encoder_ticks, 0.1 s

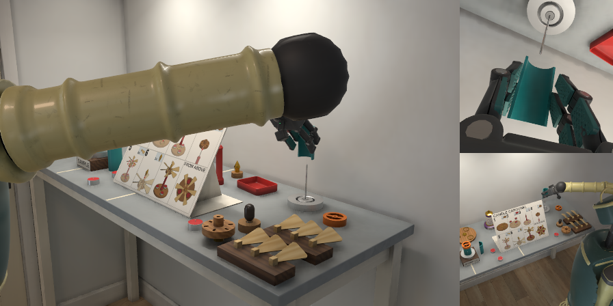R joints 102 31 77 95 61 54 -120, 932 -1 1051, 68 21 -70, -30 95 -1, 50. Torso joints 631. Camera 117 -923 1317, 52 82 -24, 85 -53 0
3213,2397,2923,3134,2743,2668,687,50,631

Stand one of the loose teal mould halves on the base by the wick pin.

3176,2398,2921,3131,2700,2649,704,41,632
